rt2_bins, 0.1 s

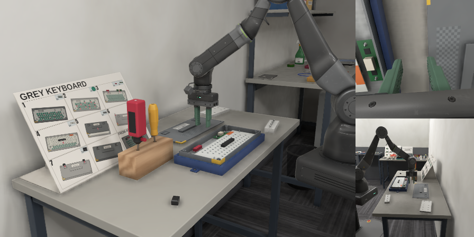R 517 221 62, -1 1 -100, 97 25 -1, 36. Base. Camera -374 1085 448, 74 -61 -28, -64 -77 -2

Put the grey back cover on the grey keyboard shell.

0 146 123 127 128 128 128 171 128 128 128
